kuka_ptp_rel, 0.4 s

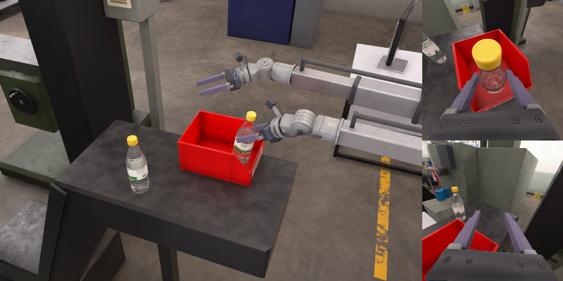R joints 52 175 183 71 -41 105, 748 -818 243, 95 -21 -22, -22 -98 0, 56. L joints -49 196 211 19 -38 156, 670 -611 155, 36 -72 -59, -89 -45 0, 64. Torso joints 925. Camera 1179 262 936, -31 -72 -63, -92 40 0

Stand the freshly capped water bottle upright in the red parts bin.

R: PTP_REL {A1 -0.75, A2 4.0, A3 3.9, A4 -1.73, A5 4.96, A6 2.54}
L: PTP_REL {A1 -0.60, A2 18.1, A3 17.9, A4 -4.20, A5 -6.64, A6 3.41}
L: GRIP(53.7)
